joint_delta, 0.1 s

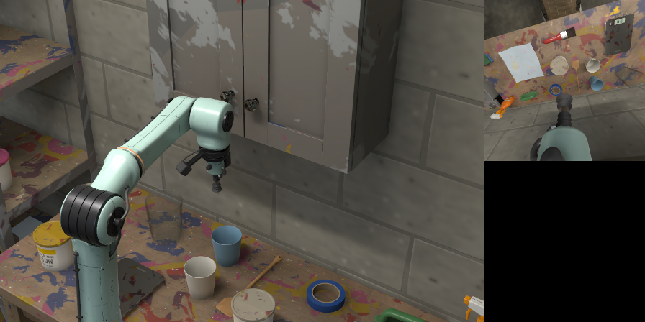R joints -9 0 1 92 0 87 9, 676 -60 1405, 2 0 -100, -1 100 0, 40. Camera -450 -933 2448, 68 48 -56, 57 -82 -2

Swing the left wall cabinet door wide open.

R500487500515495456486500
